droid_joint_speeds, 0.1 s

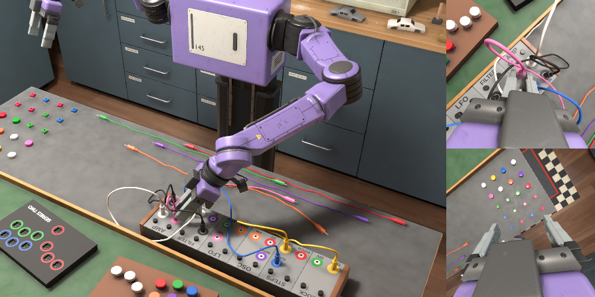R joints 66 117 136 128 65 102 -169, 355 -477 250, 39 -19 -90, -43 -90 0, 94. L joints 96 46 73 79 -49 -54 -21, 642 185 71, 33 -49 -81, -84 -54 -2, 20. Torso joints 728. Base. Camera 1394 691 972, -70 -37 -62, -46 89 0

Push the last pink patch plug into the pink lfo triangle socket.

[-0.01, -0.01, 0.01, 0.00, -0.01, 0.01, 0.00, 0.00, 0.52, 0.04, -0.24, 0.23, -0.06, -0.68, 0.37, 0.79, 0.000, 0.000, 0.000, 0.00]
